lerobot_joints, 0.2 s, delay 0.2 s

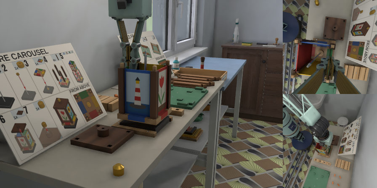R joints 16 39 101 0 40 -106, 781 -216 199, 0 0 -100, 100 0 0, 2. Torso joints 144. Camera 329 661 384, 41 -87 -27, -91 -43 0
{"j1.pos": 16.2, "j2.pos": 39.1, "j3.pos": 101.0, "j4.pos": 0.4, "j5.pos": 39.9, "j6.pos": -106.4, "grip.pos": 1, "t1.pos": 144.2}

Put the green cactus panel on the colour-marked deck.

{"j1.pos": 16.2, "j2.pos": 39.0, "j3.pos": 101.0, "j4.pos": 0.3, "j5.pos": 39.9, "j6.pos": -106.3, "grip.pos": 17, "t1.pos": 144.2}
